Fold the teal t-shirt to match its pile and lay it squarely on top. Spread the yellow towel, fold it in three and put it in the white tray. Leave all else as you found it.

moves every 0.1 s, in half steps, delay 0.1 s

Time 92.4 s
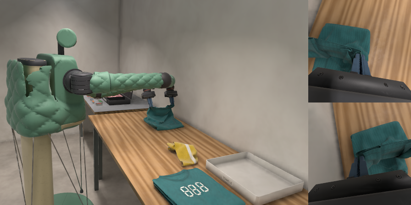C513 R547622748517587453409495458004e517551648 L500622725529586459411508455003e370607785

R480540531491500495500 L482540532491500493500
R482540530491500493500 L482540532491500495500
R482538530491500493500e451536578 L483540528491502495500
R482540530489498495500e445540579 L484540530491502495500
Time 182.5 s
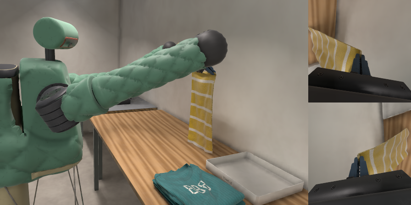C513 R589531586574557535448582476004e542496439 L566531636574558535552418525003e428556673

hold
R500496496 L497496494
R499496494
L497496494
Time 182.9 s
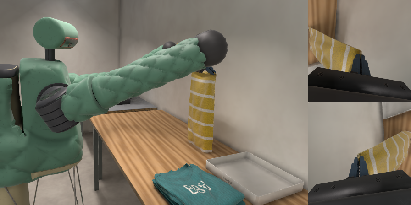C513 R589531586574557535448582476004e542496439 L566531636574558535552418525003e428556673

hold
hold
hold
hold
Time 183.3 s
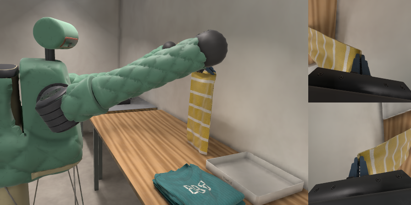C513 R589531585574557535448582476004e542496439 L565531636574558535552418525003e428556673

hold
hold
hold
hold
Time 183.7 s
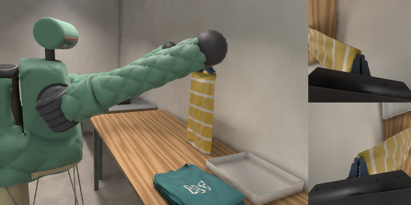C513 R589531586574557535448582476004e542496439 L565531636574558535552418525003e428556673

hold
hold
hold
hold
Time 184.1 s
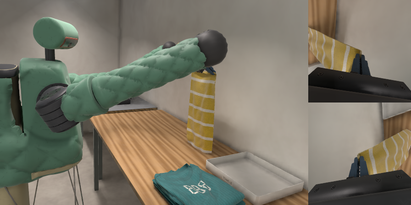C513 R589531586574557535448582476004e542496439 L565531636574558535552418525003e428556673

hold
hold
hold
hold
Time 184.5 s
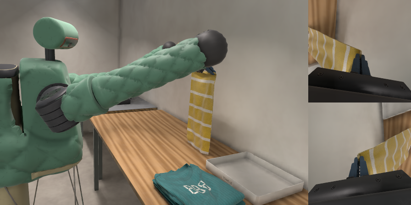C513 R589531586574557535448582476004e542496439 L565531636574558535552418525003e428556673

hold
hold
hold
hold
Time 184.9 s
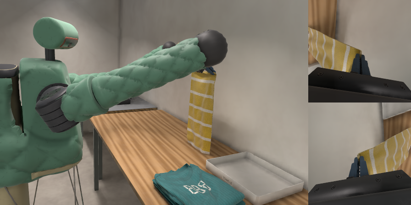C513 R589531586574557535448582476004e542496439 L565531636574558535552418525003e428556673

hold
hold
hold
hold
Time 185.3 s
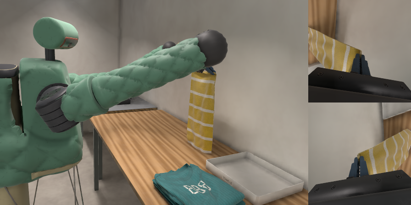C513 R589531586574557535448582476004e542496439 L565531636574558535552418525003e428556673

hold
hold
hold
hold
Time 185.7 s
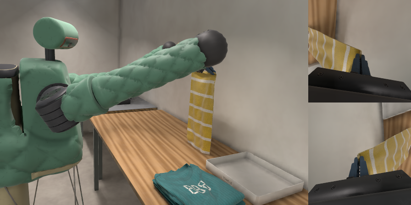C513 R589531586574557535448582476004e542496439 L565531636574558535552418525003e428556673

hold
hold
R498492496 L500492496
R498478496e506492513 L500478496e507488495
R500462496e506474513 L498462496e508470497
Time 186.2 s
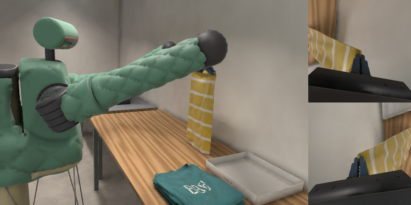C513 R589531586574557535448582476004e542496439 L565531636574558535552418525003e428555673

R498452496e506466513 L496452497e508462497
R498458496e506472513 L498456496e507468495
R498470496e506484513 L500468496e509480495
hold
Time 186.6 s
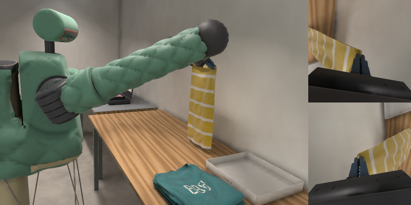C513 R589523586574557535448582476004e542488439 L565523636574558535552418525003e428547673

hold
hold
hold
hold
